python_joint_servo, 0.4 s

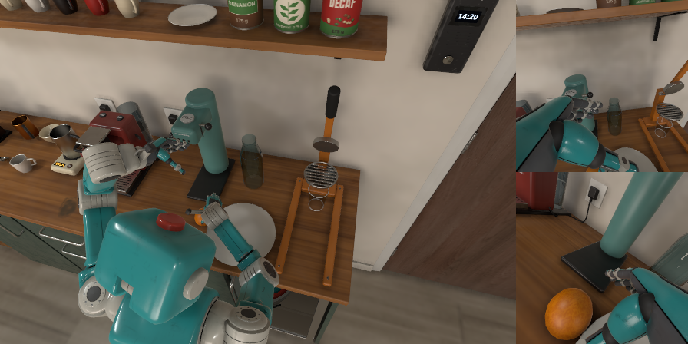R joints 48 -1 -51 86 17 -68 59, 396 115 923, 1 46 -89, 99 12 8, 63, tips 10 -17 77, 13 77 79, 3 79 78, -8 78 76, -18 76 62. L joints 112 33 -36 108 77 -108 103, 315 61 1278, 25 -69 -68, -95 -32 -2, 63, tips 10 8 81, 14 -69 82, 3 -70 83, -8 -70 80, -19 -69 68. Torso joints 371. Camera -54 -240 1749, 60 22 -77, 27 -96 -6
right.servo_j([0.831, -0.026, -0.890, 1.507, 0.294, -1.185, 1.034])
right.gripper.move(0.063)
right.move_thumb(0.010, -0.017, 0.077)
right.move_index(0.013, 0.077, 0.079)
right.move_middle(0.003, 0.079, 0.078)
right.move_ring(-0.008, 0.078, 0.076)
right.move_little(-0.018, 0.076, 0.062)
left.servo_j([1.947, 0.577, -0.627, 1.882, 1.350, -1.884, 1.798])
left.gripper.move(0.063)
left.move_thumb(0.010, 0.008, 0.081)
left.move_index(0.014, -0.069, 0.082)
left.move_middle(0.003, -0.070, 0.083)
left.move_ring(-0.008, -0.070, 0.080)
left.move_little(-0.019, -0.069, 0.068)
torso.move(0.371)

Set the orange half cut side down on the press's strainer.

right.servo_j([0.871, -0.042, -1.049, 1.329, 0.286, -1.003, 1.144])
right.move_thumb(0.012, -0.014, 0.078)
right.move_index(0.014, 0.077, 0.078)
right.move_middle(0.003, 0.076, 0.080)
right.move_ring(-0.008, 0.077, 0.077)
right.move_little(-0.018, 0.075, 0.063)
left.servo_j([1.953, 0.574, -0.628, 1.875, 1.350, -1.886, 1.796])
torso.move(0.370)
